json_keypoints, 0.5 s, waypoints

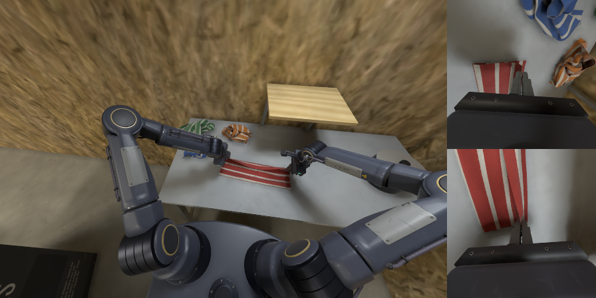R 487 -275 51, 20 6 -98, 98 -7 20, 2. L 510 68 55, 43 -16 -89, 90 -5 44, 2. Base. Head 8 52. Camera 48 10 729, 61 9 -79, 14 -99 0
{"right": {"points": [462.8, -282.6, 168.2, 476.7, -274.5, 48.8, 498.1, -276.1, 53.1]}, "left": {"points": [459.0, 86.7, 162.3, 519.9, 67.1, 60.2, 500.2, 68.2, 50.6]}, "base": [0.0, 0.0, 0.000], "head": [0.140, 0.907]}

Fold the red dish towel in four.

{"right": {"points": [451.0, -291.7, 197.0, 457.2, -272.2, 78.3, 477.0, -273.9, 80.7]}, "left": {"points": [462.1, 99.7, 199.3, 495.7, 68.6, 87.9, 476.2, 69.6, 83.6]}, "base": [0.0, 0.1, 0.000], "head": [0.138, 0.907]}
